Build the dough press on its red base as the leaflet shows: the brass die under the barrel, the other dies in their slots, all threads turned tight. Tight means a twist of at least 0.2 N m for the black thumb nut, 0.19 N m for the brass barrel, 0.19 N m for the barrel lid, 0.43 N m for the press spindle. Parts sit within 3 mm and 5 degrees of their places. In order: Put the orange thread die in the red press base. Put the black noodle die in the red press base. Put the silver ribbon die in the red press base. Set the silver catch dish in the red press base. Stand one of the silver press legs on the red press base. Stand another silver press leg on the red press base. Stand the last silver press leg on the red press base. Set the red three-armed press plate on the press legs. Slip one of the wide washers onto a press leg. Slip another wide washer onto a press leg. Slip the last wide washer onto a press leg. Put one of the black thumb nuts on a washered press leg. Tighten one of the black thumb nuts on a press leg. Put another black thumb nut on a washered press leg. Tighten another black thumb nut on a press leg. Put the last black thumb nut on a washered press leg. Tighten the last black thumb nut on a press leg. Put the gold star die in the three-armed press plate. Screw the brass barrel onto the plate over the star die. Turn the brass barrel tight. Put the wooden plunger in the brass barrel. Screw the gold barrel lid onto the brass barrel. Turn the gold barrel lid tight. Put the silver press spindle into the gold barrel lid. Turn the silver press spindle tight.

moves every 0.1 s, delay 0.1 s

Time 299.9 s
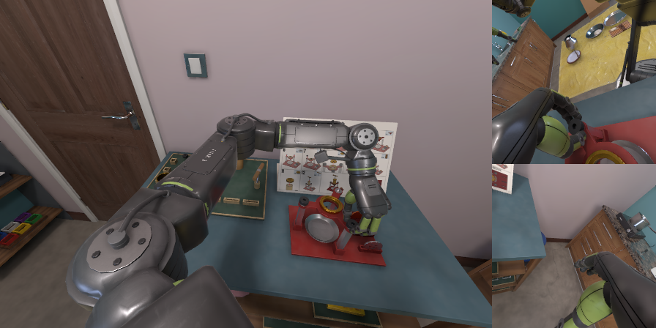C538 R625581236501600500578499563096t515488623i521606624m504606625r487607622l472604602e607567153 L570607325501600500484500599016t519468623i523436625m506437625r490457556l478458551e494558351 E551538

L500499501500522501500t491471487
L500499501500521500500
L500499501500520500500
L500499501500513501500
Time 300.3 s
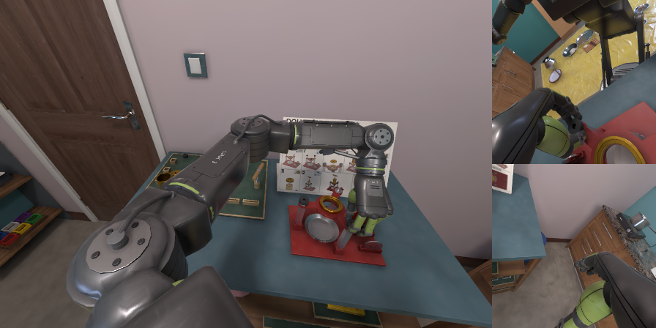C538 R625580236500600500578499563096t515488623i521606624m504606625r487607622l472604602e607567153 L570606325501600500515500599015t519467623i525437625m505437625r490457556l478458551e502557348 E551538

Lt489472487i497516494m501518491
hold
hold
L500499500500509500500
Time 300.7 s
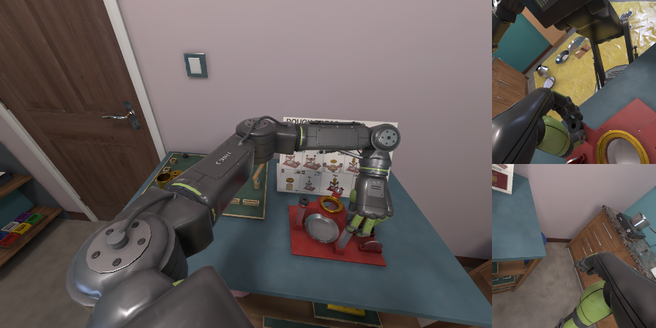C538 R625580236501600500578499563096t515488623i521606624m504606625r487607622l472604602e607567153 L570606325500600500522500597014t519467623i526438625m505436625r490457556l478458551e506557347 E551538

L500499500500518500500
L500499500500522501500
L500499500500522501500e520496488
L500499500500522501500t488473487i496513495
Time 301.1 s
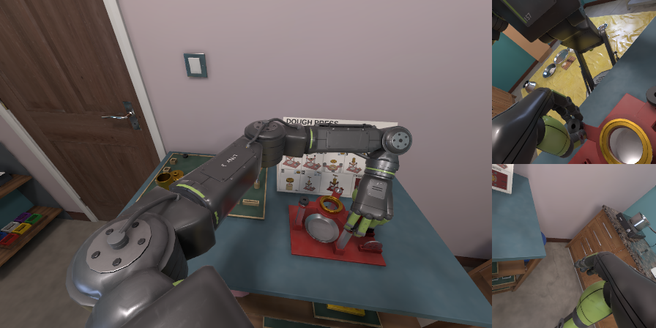C538 R625580236501600500578499563096t515488623i521606624m504606625r487607622l472604602e607567153 L570606325500600500546500589014t520466623i526439625m505436625r490457556l478458551e510557344 E551538

L500499499500521500500e517495488
Re501504503 L500499499499514500500
hold
hold
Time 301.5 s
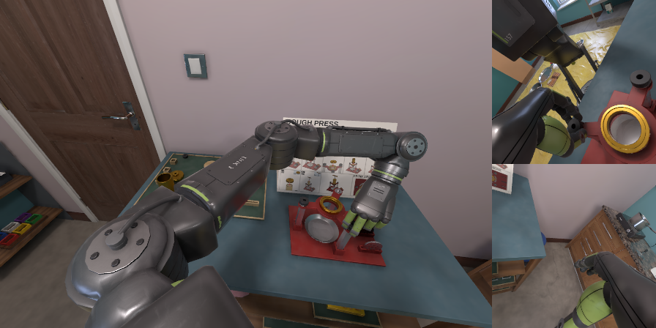C538 R625581236501600500578499563096t515488623i521606624m504606625r487607622l472604602e607567153 L570606325500600500565500576013t521466623i525438625m505436625r490457556l478458551e516556340 E551538

hold
L499499499500510501500e508490493
L499499499500518501500e512481489
L500498500500521500500e514483488
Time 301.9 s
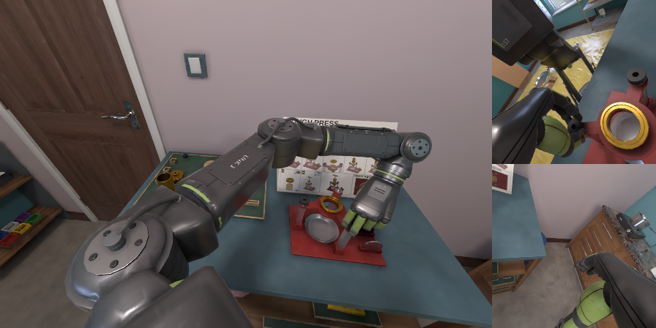C538 R625580236501600500578499563096t515488623i521606624m504606625r487607622l472604602e607568153 L570606325500600500572500570013t522466623i524438625m504437625r490457556l478458551e517554339 E551538

L500498500500521500500
L499498500500514500500
Li497516494
hold
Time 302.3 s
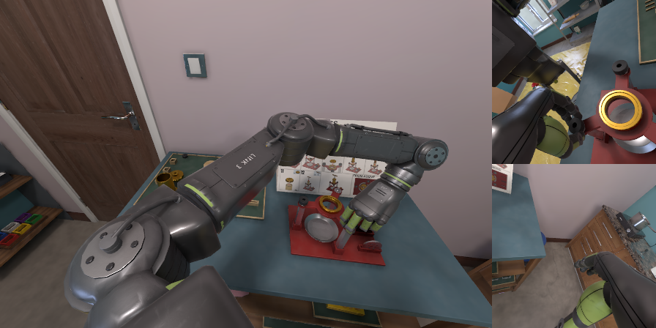C538 R625581236500600500578499563096t515488623i521606624m504606625r487607622l472604602e607568153 L570606325501600500586500552015t516467623i525436625m505437625r490457556l478458551e520550336 E551538

hold
L497499501500510501500
L497499501501519501500
L497499501501522501500e507494492
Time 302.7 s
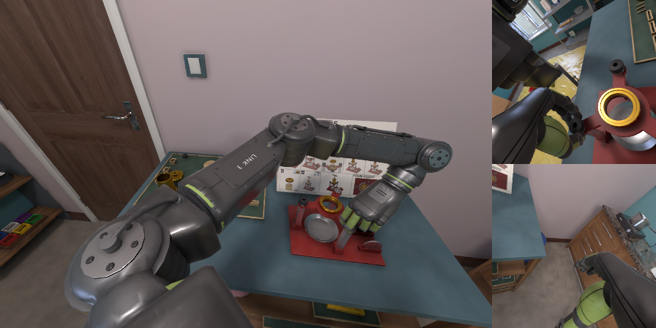C538 R625581236500600500578499563096t515488623i521606624m504606625r487607622l472604602e607568153 L570606324500600499590500543015t517468623i525436625m505438625r490457556l478458551e521550336 E551538

L497499502500522501500t490472487i497519494m501515493e507488491
L497498504500522500500t501475489i496521492
L499498506501520499500t516483494i496518494m500511495
L502499506500512500500m499512494
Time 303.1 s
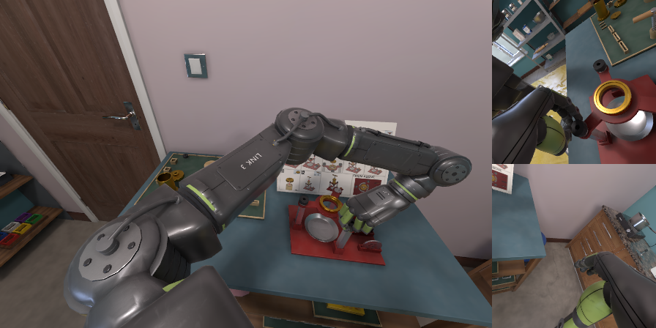C538 R625580237501600500578499563096t515488623i521606624m504606625r487607622l472604602e608568154 L569606324500600499599500512000t501450616i524440624m506444623r490457556l478458551e524547334 E551538

L503499505501504500500i497516495m499511495
Lt515487495i497518494m499513494
hold
Lt513487495m499514493
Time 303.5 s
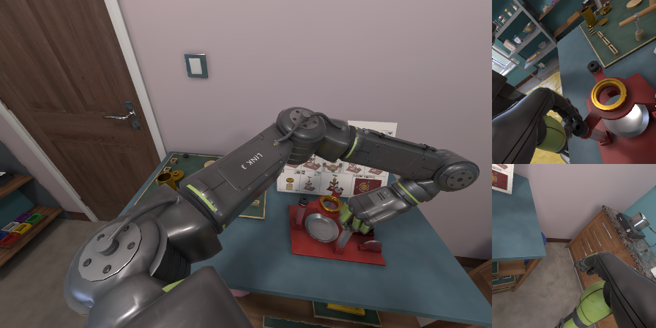C538 R625580237501600500578499563096t515488623i521606624m504606625r487607622l472604602e608568154 L570606324499600500600501504000t503448616i523440626m507444624r490457556l478458551e524546333 E551538

Lt510496499i499512495m499508495r500501502l501501501
Lt506513505i500500498m499497499r500502505l500501503
Lt511527509i500491500m500489501r500501506l501503506
Lt512531509i500490500m500489501r500501504l501502507
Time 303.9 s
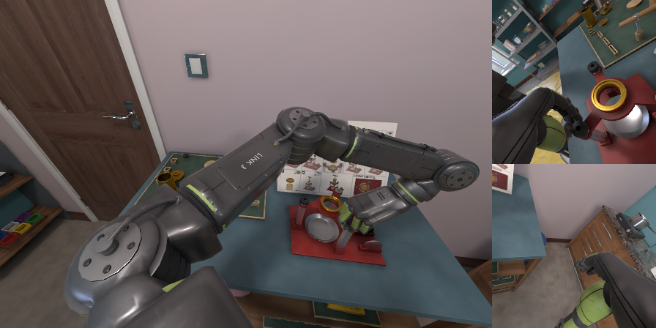C538 R625580236501600500578499563096t515488623i521606624m504606625r487607622l472604602e608568154 L570606324499600500600501504000t503447615i523439625m507441624r490459560l478459553e525546333 E551538

Lt514536510i500491501m500492501
Lt516539509i500497500m499496500r500500502l500500502
L505502507t519541508r500500502l500500501
Lt517544507r500500502
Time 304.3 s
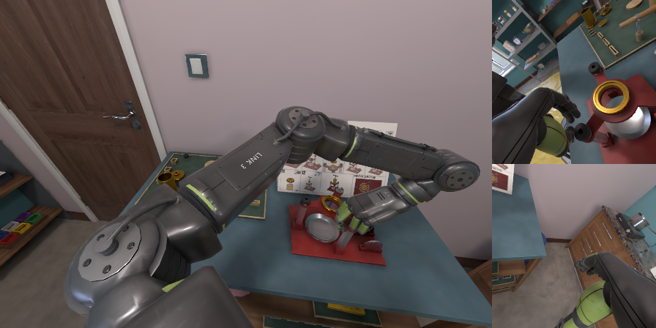C538 R626580237501600501578499563096t515488623i521606624m504606625r487607622l472604602e608568155 L569606324499600500600501503009t505455617i523430625m507431625r490459563l479461559e525546334 E551538

Lt520546506r500500502
L507503508501496499500t522548505r500501501
L503502505501490499500t524542502r500501501
L500500504501483500500t524541501e495500504
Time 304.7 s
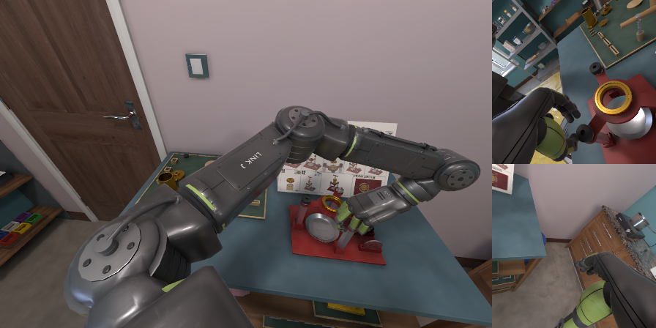C538 R626580237501600501578499563096t515488623i521606624m504606625r487607622l472604602e609568155 L570605324501600501600499505039t513485625i523430625m507430625r490460565l479461560e525546334 E551538

L495496498499475501500t502492500e493498506
L495491497500467500500t492476502e491500508
L496490498500458500500t491475501e487501511
L498492500500451500500e482501515
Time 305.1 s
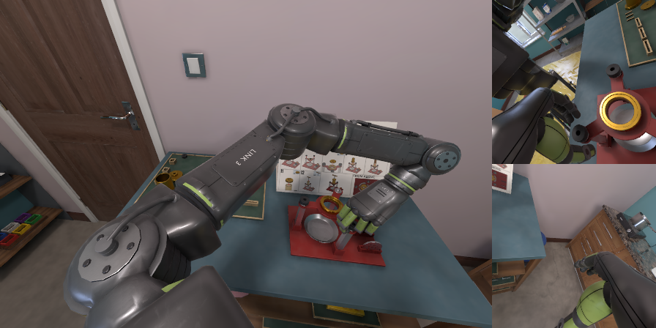C538 R625581236500600500578500563096t515488623i521606624m504606625r487607622l472604602e606568153 L568604323500600500589500546041t521486625i523430625m507430625r490460566l479461560e520545335 E551538

L502495504500447500500t495493499e474500518
L503497505499446499500e468501522
L503498504500445499500e460499523
L501498502500445499500e457494521
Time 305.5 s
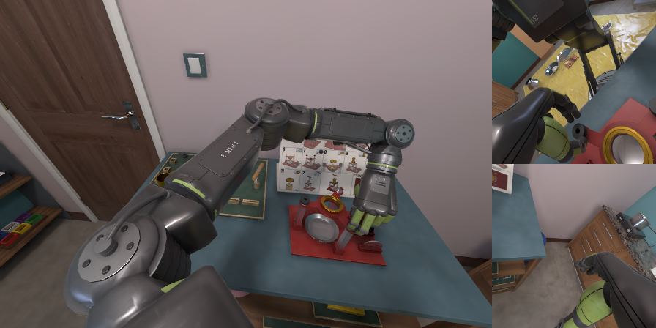C538 R625581236500600500578499563096t515488623i521606624m504606625r487607622l472604602e607568153 L569602324500600501529500596031t515476624i523430625m507430625r490460566l479461560e509545343 E551538

L499499500500445499500
L499498500499445499500e453489514
L499498500499447499500
L499499500500450499500e466476502
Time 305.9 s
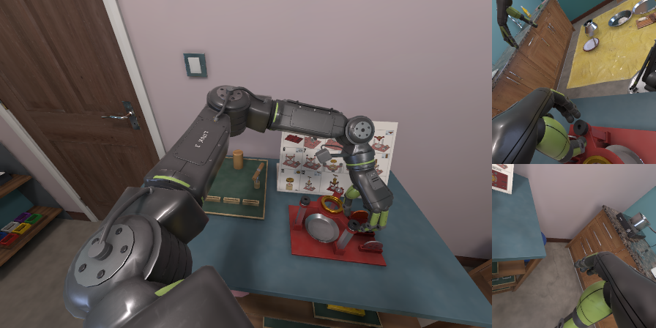C538 R625580236501600500578499563096t515488623i521606624m504606625r487607622l472604602e607568153 L570602325499600500448499586030t515476624i523430625m507430625r490460566l479461560e490541351 E551538

L499499499500457499500
L499498499500465499500e486476495
L498499499500480499500
L498499499500493499500
